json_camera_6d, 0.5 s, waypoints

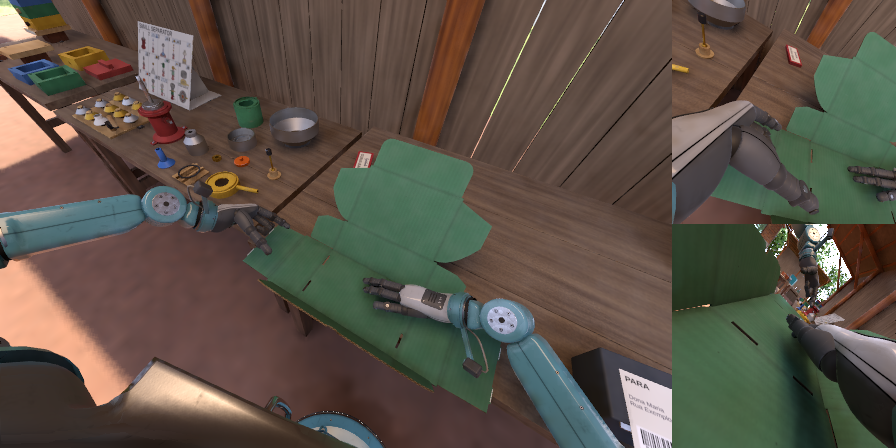R 140 196 595, -27 46 85, -80 -60 6, 18, tips 55 104 74, 27 131 108, 7 142 114. L -132 28 583, 81 58 13, -16 42 -89, 72, tips 15 12 123, 16 -106 123, 6 -44 75. Base. Head 20 50. Camera 1332, 0 -64 -76
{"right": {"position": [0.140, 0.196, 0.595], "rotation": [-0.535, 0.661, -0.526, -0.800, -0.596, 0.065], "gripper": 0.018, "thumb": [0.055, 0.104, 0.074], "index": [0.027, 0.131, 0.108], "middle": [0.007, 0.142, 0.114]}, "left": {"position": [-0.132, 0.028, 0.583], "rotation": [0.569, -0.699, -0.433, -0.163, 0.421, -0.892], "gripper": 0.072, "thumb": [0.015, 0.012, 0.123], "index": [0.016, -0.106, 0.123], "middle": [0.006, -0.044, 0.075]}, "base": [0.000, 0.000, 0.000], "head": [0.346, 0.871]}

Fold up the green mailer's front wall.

{"right": {"position": [0.164, 0.169, 0.626], "rotation": [-0.541, 0.642, -0.542, -0.801, -0.590, 0.100], "gripper": 0.023, "thumb": [0.055, 0.104, 0.074], "index": [0.027, 0.143, 0.098], "middle": [0.005, 0.142, 0.113]}, "left": {"position": [-0.132, 0.028, 0.584], "rotation": [0.569, -0.699, -0.432, -0.163, 0.420, -0.893], "gripper": 0.072, "thumb": [0.016, 0.012, 0.123], "index": [0.016, -0.105, 0.124], "middle": [0.006, -0.044, 0.075]}, "base": [0.000, 0.000, 0.000], "head": [0.346, 0.871]}
